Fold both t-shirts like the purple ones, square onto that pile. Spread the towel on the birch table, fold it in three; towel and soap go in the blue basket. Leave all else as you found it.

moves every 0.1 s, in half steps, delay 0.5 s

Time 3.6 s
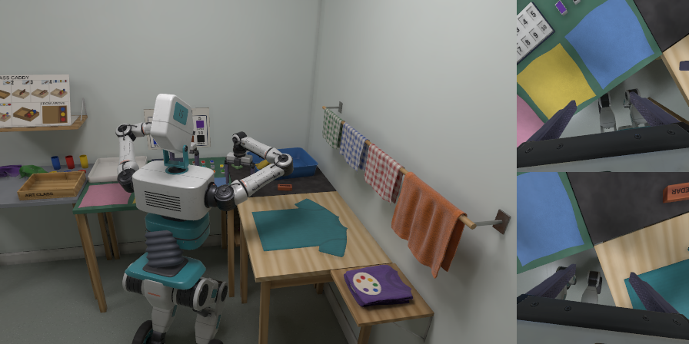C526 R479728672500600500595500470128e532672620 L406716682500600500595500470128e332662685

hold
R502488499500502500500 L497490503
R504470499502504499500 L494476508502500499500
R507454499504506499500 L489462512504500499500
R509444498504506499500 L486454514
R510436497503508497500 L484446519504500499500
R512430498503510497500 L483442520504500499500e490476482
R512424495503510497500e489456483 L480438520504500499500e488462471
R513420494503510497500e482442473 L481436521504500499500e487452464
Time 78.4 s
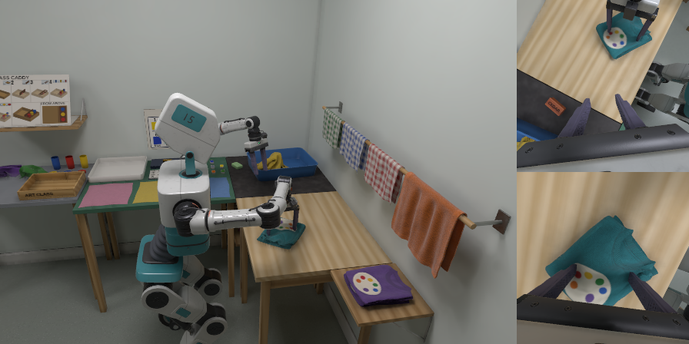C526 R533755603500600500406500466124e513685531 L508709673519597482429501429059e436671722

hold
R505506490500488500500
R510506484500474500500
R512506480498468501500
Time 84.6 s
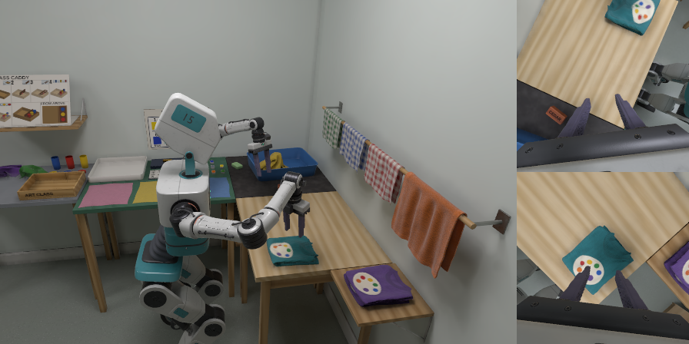C526 R542725560510599510575500433060e498677492 L513709667517597481425500434059e443671721

B500500436
R499500498 B500500432
L502500499 B500500428
B500500425
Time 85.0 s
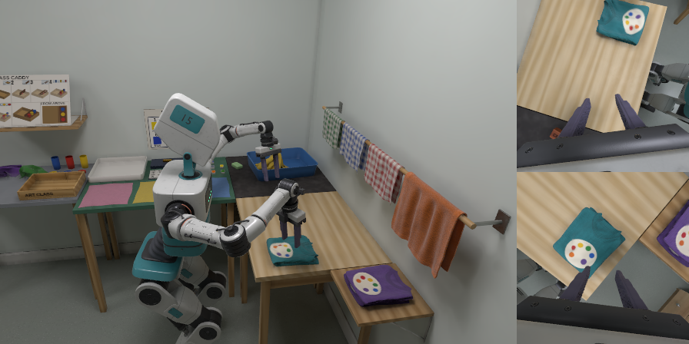C526 R537725542511599509564500423060e484677482 L523709652514597479416500445059e460671716

B500500423
B500500421
B500500419
B500500417
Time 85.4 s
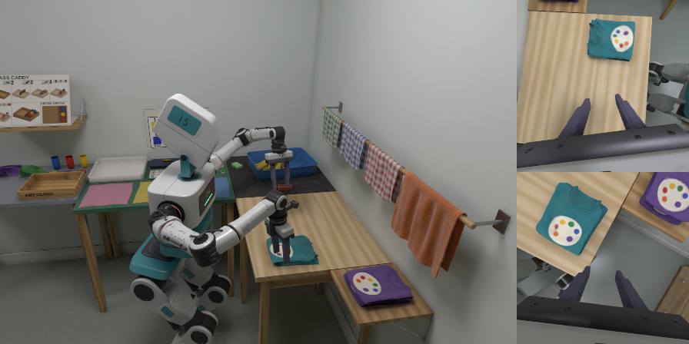C526 R524725518513599507548500412060e462677470 L533709628510597477407500463059e484671704

B500500417
B500500417
B500500418
B500500419
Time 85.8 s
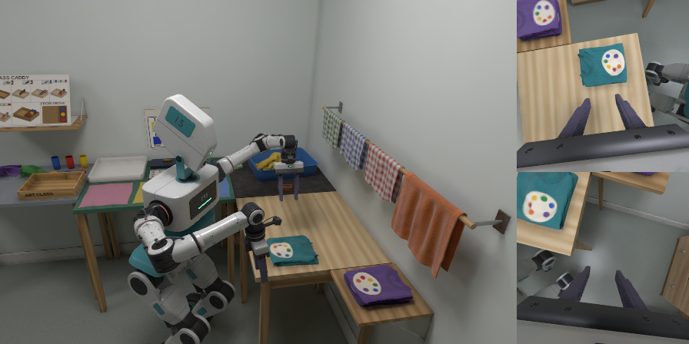C526 R504725493514599503525500403060e432677462 L539709598504597475401500486059e509671684

B500500420
L500500500498500501500 B500500422
B500500426
B500500429
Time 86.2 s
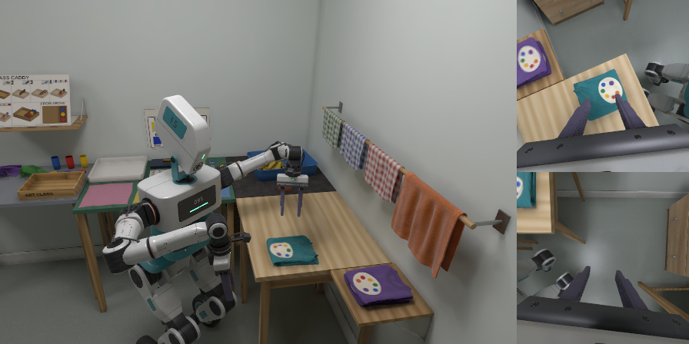C526 R476725473514599500500500400060e399677461 L537709566497597475401500512059e530671656

B500500432
B500500436
B500500441
R501500502 L501500502 B500500446
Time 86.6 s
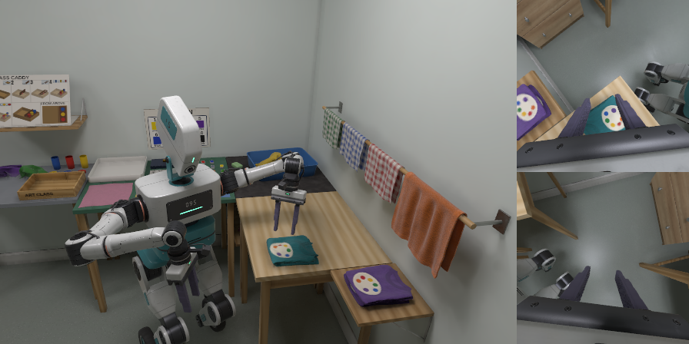C526 R446725461514599496476500403060e368677468 L528709536491597476407500536059e543671626

B500500451
B500500457
B500500463
B500500469
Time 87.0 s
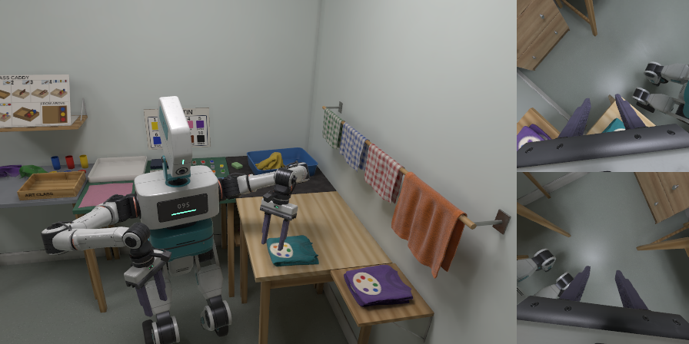C526 R419725457513599494456500410060e343677481 L514709514486597478416500554059e547671598

R502500499 L501500502 B500500475
B500500482
R503500500 B500500489
hold
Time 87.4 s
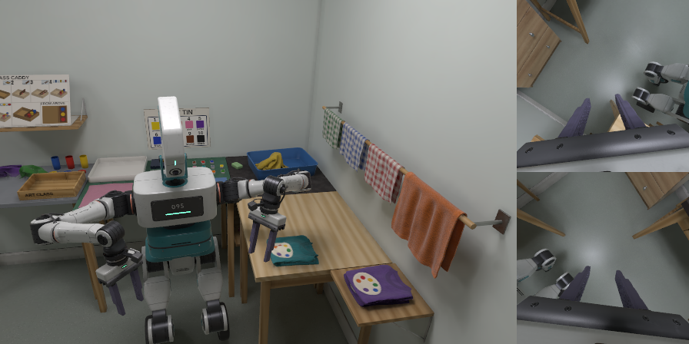C526 R400725458512599492444500417060e328677493 L503709500483597481425500566059e547671577

L501500502
hold
hold
hold
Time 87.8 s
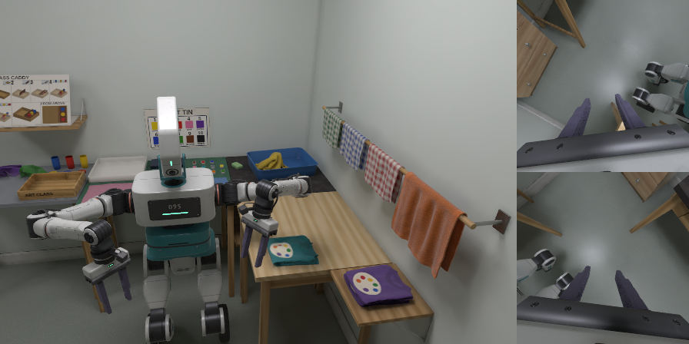C526 R391725459511599491438500421060e320677500 L496709494482597482429500571059e546671567

B502500500
B509500500
B519500500
B529500500
B539500500
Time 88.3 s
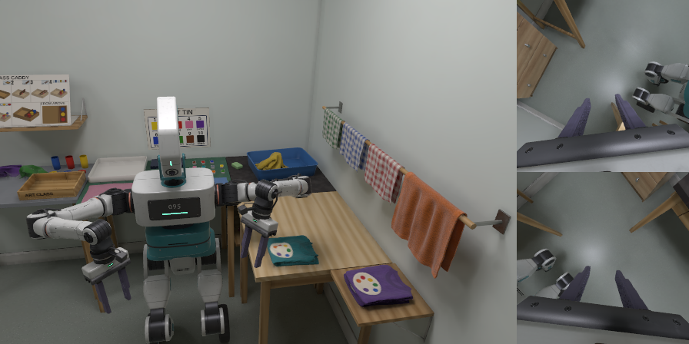C526 R391725459511599491438500422060e320677500 L496709494481597482430500571059e546672566

B547500500
B554500500
B560500500
B564500500
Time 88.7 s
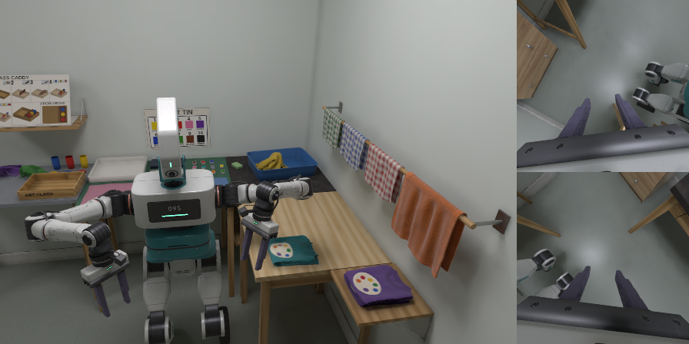C526 R392725454511599491438500422060e321677496 L497709489482597481429500571059e546672562

B565500500
B565500500
B564500500
B562500500
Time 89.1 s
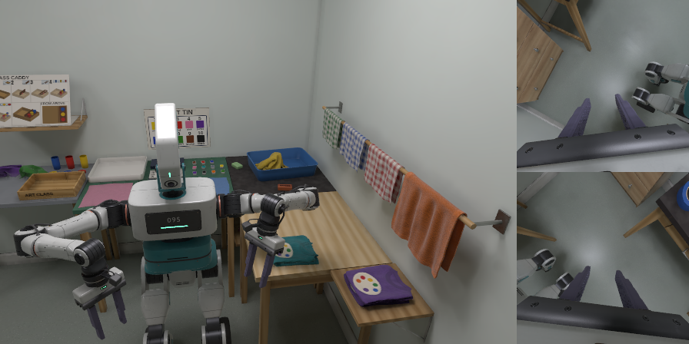C526 R396725432511599491438500422060e324677477 L501709468481597481429500571059e550672542

B558500500
B551500500
B543500500
B535500500
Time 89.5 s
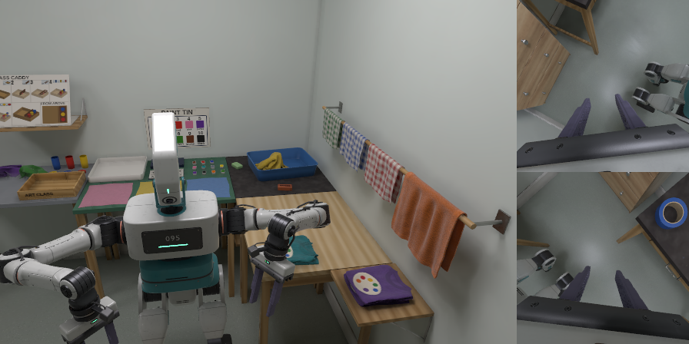C526 R401725403511599491438500422060e329677448 L506709439481597482429500571059e555672514

B526500500
B516500500
B506500501
B502500505
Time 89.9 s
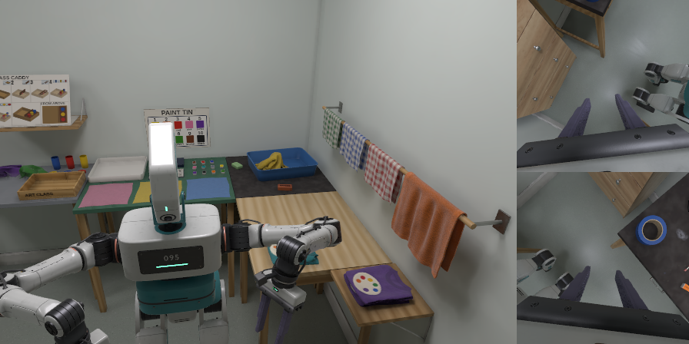C526 R405725379511599491438500422060e334677423 L510709414481597482430500571059e559672489

B503500512
B507500521
B511500529
R503500500 L503500500 B514501537
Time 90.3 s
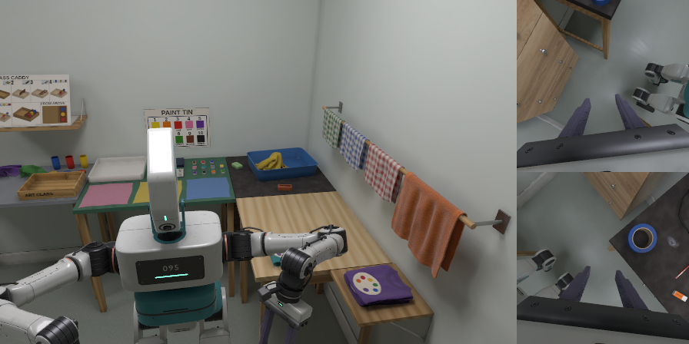C526 R407725369511599491438500422060e336677411 L512709405481597482430500571059e561672477

B516501544
B518501551
B520501557
R502500499 B522501563
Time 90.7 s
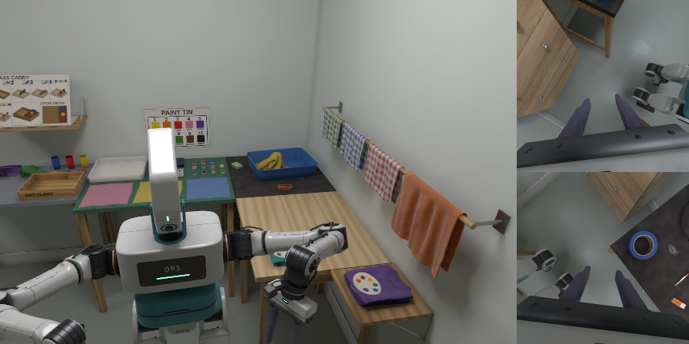C526 R413725367512599492442500419060e339677406 L517709407482597481426500567059e562672480

L501502502 B524501568
B525502572
B526502575
B527502578
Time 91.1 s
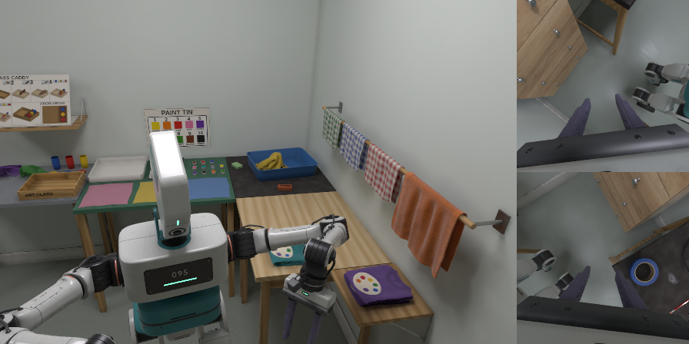C526 R435725359513599493454500411060e354677388 L531709414485597478417500556059e566672491

B528502580
B528502581
R501500502 B528502581
B528502580
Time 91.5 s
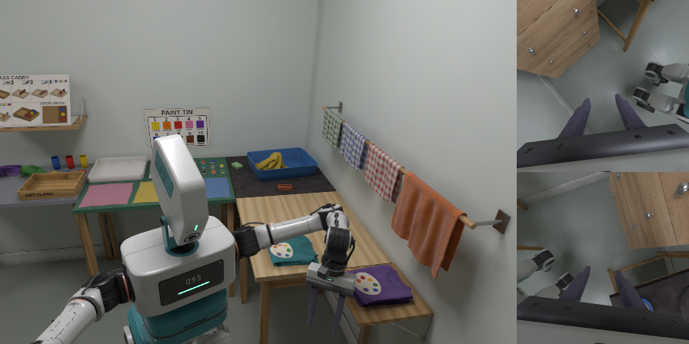C526 R468725353514599496474500403060e382677365 L550709427490597476407500537059e567672510

B528502579
B527502576
B525502573
B523502569
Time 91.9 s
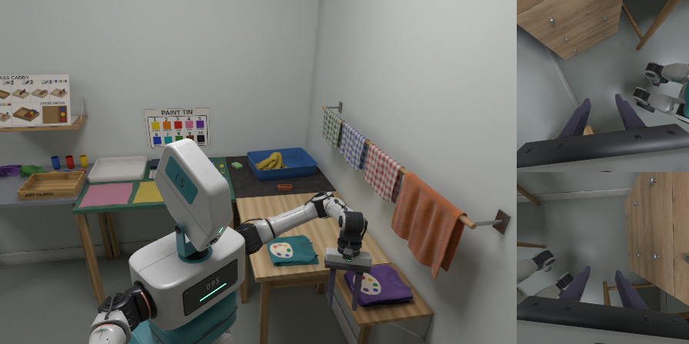C526 R507725355514599500498500400060e420677346 L568709447496597474401500513059e564672532

B522501564
R499500498 B521501558
B519501552
B516501546
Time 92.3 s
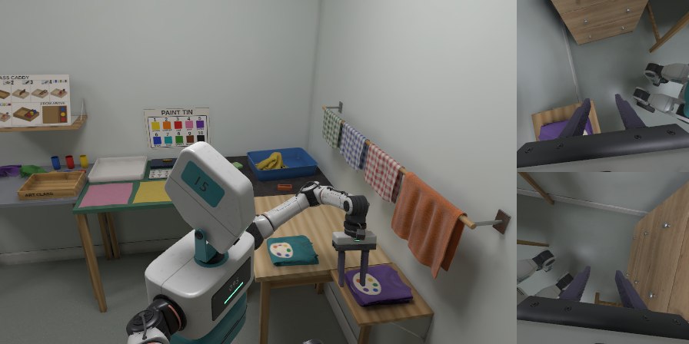C526 R543725367514599503522500403060e461677337 L580709471503596474401500489059e556672552

B513500539
L499498498 B510500531
R499500498 B508500523
B505500515
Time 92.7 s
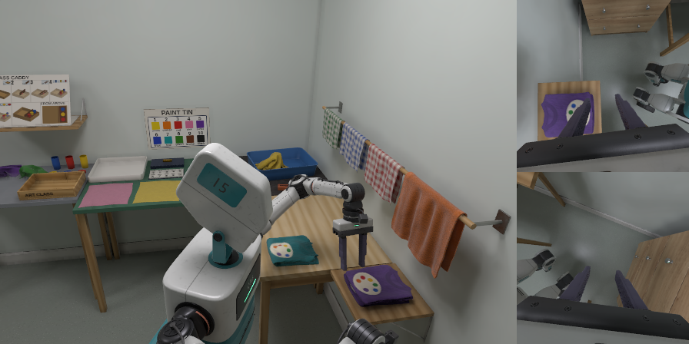C526 R569725381513599506541500409060e496677337 L586709491508597475404500471059e546672567

R499500498 L500500497 B502500507
L500500497 B501500506
B502500514
B504500527
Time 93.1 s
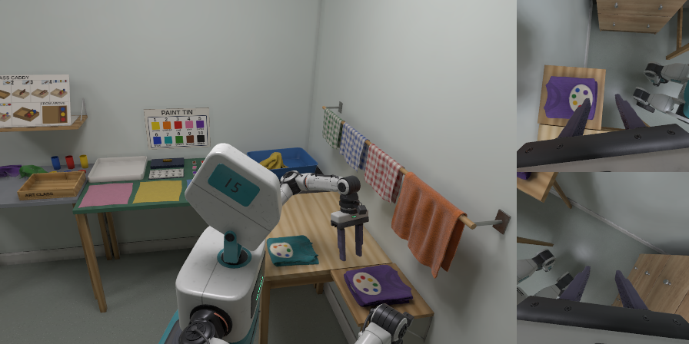C526 R582725392512599507551500414060e517677341 L587709503510597476408500460059e539672575

R501500502 L500500503 B506500540
R501500502 L500500503 B508500550
R501500502 L500500503 B509501558
B510501565
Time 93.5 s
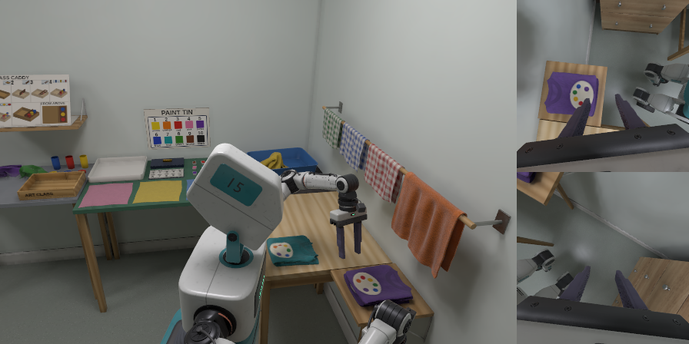C526 R585725395512599507553500415060e522677342 L587709506511597476410500457059e537672576

R500500503 B510501571
B510500575
B511501576
B511501575
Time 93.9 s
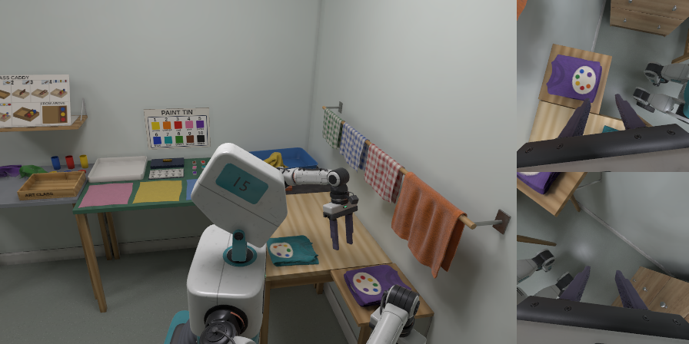C526 R595725411511599509564500423060e537677348 L582709521514597478416500446059e525672583

B511501571
B510500566
B508500559
B507500551
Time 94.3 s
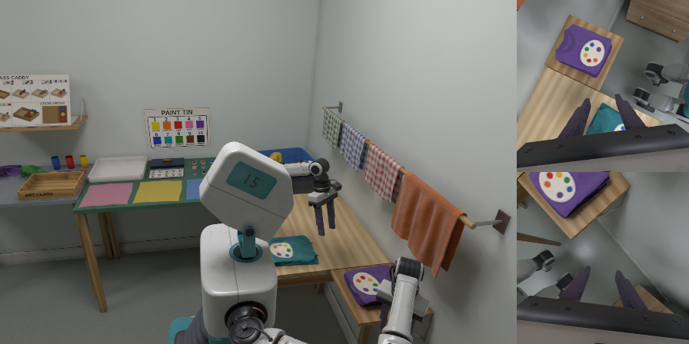C526 R607725440509599511579500439060e564677365 L571709544519597482430500429059e502672592

B506501541
R502500499 B504501530
L502500499 B502500517
R500498494
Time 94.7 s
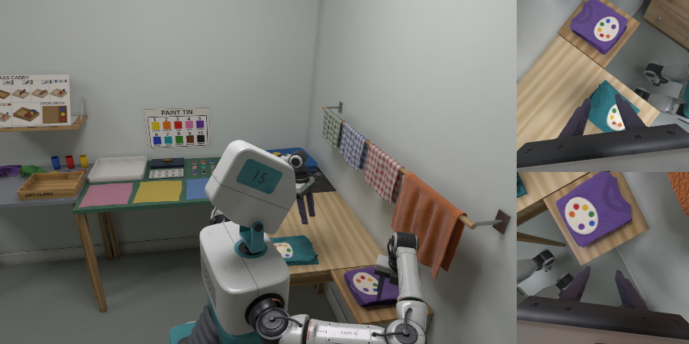C526 R613725469506599512590500457060e587677388 L555709564522596486447500415059e477672596

L503500497
R500500500
hold
hold
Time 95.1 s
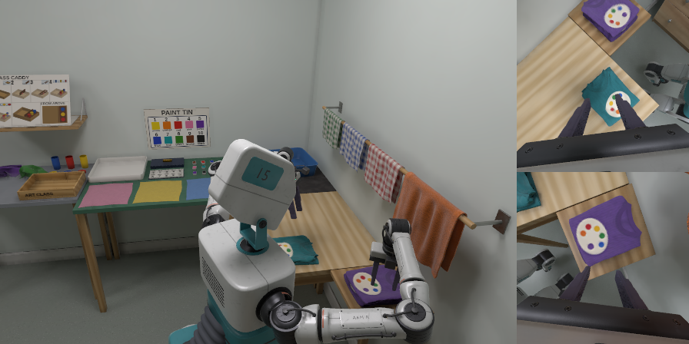C526 R613725486505599513595500468060e598677404 L545709573524596488457500410059e461672595

hold
R486500517502500499500 L501504504500504500500
R473500536504498499497 L505510509499508498500
R464502547504498499500 L506516513499510498500
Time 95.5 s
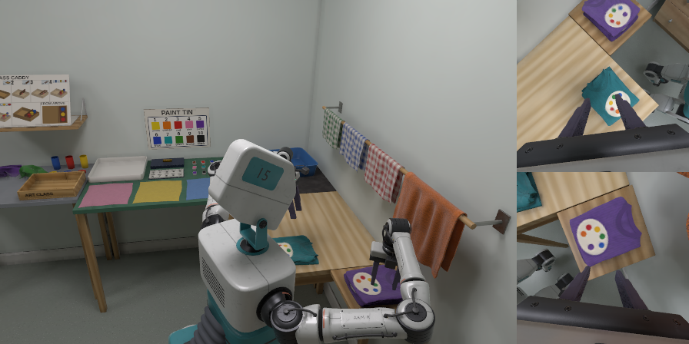C526 R613725485505599513595500468060e598677404 L545709572523597489457500410059e461672595

R459502551504498499500 L506518513499512498497
R454504557504498499500 L506520513499514498500
R453506561507498499500 L507522515497514497500
R451506566507496499497 L509526516497516497500
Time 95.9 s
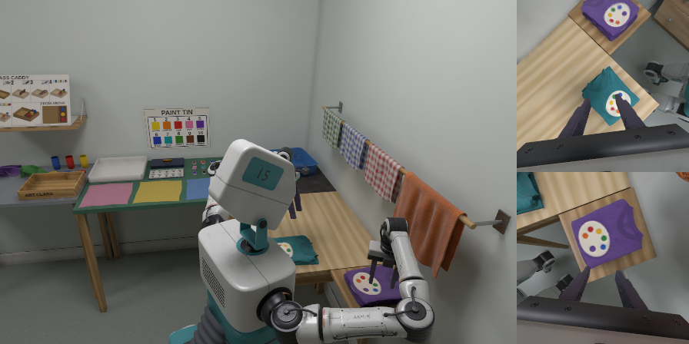C526 R611725488505599514595500468060e599677405 L545710573523597488455500411059e461672595

R449508567507496499496 L509528513499516498495
R448510568509498498500e495496549 L509530513500516497500
R448512568509498498500e492494552 L509532513499518496500
R448512568509496498500e490498553 L510536512497518497500
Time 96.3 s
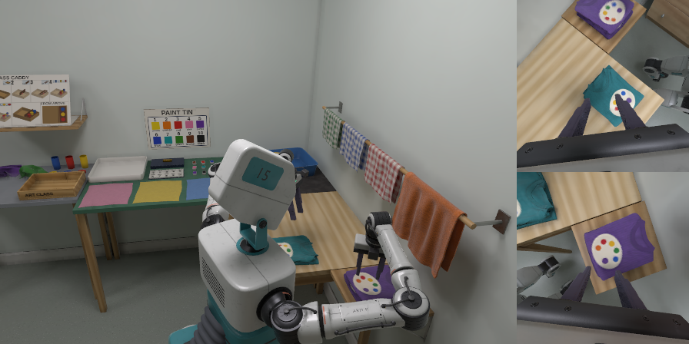C526 R602726500506598517595500470057e599676414 L547714576523596484446499416059e461674596

R448516568509496498496e489502554 L510538512497518497497
R449520567509498498500 L511540509497518497500
R451520566509498498500 L511540509497518497500
R452520564509496498500 L511542507499518496500
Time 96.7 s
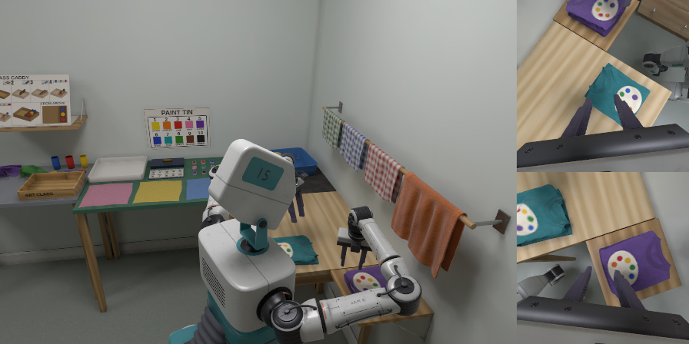C526 R591728515507597523596500472053e599676425 L549720579523595480436499423053e461677596

R455520562509496498497 L510540505500518497496
R457522558507498499500 L510540505499518498500
R460526555506498500500 L511540504497516497500e511506501
R463532550 L510540502
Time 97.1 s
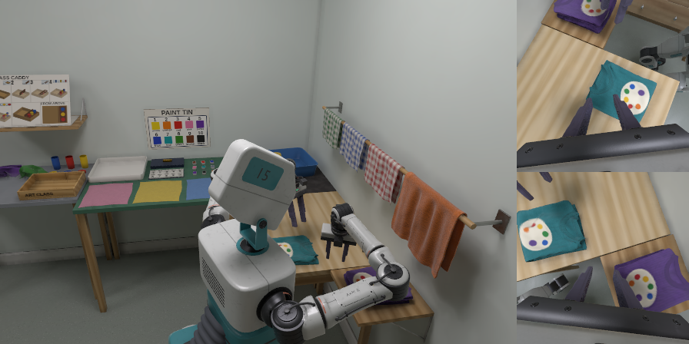C526 R579731530508595529596500474049e596676438 L551729581521594475426499433050e463680597

R465540543 L510538502502502499500
R470544539 L508538501
R475544535 L508536501500500500500
R478540529502500499500 L507532502
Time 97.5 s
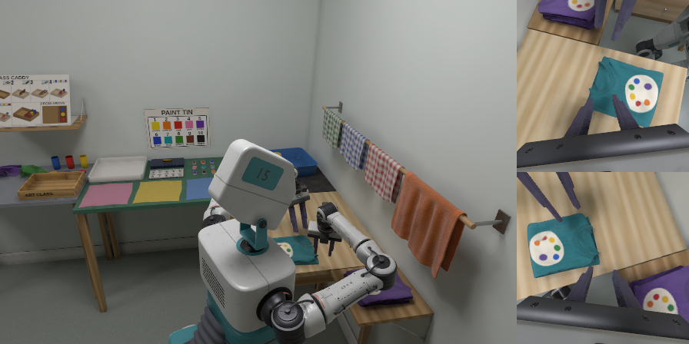C526 R570736543509594533597500476046e592678449 L553738583519594470417500444046e465684598

R481536524 L504528502
R489530515 L503526500
R497524505 L503524500
R500516500 L500518500
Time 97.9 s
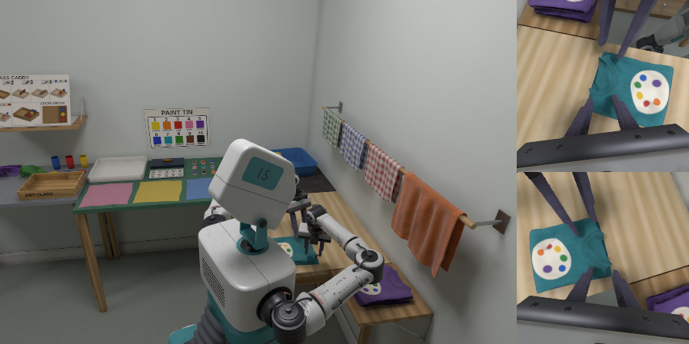C526 R563745553508594534597500476046e587682460 L555746583519593470416500446046e467686598

R500512500 L500512500
R500510500
hold
hold
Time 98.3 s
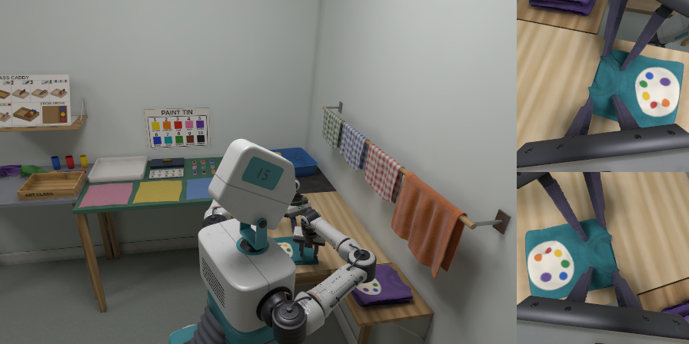C526 R559753557509593534597500476046e583686465 L556753583519593470416500446046e468688598

R500506500498500501494 L500506500500500500494
hold
hold
hold
hold
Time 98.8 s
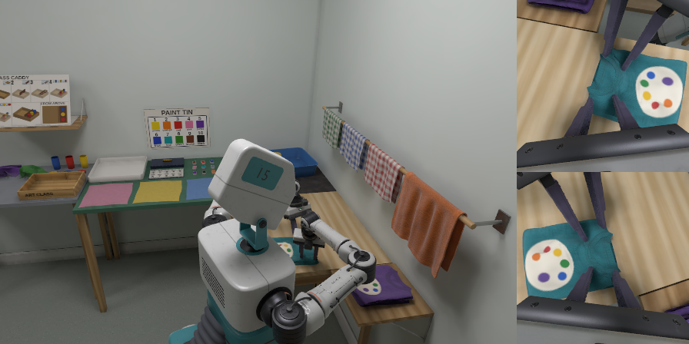C526 R559754557509593535597500476046e583687465 L556754583519593470416500446046e468689598

R502508499500500500500
hold
hold
R500508500498500501495 L500506503500500500496
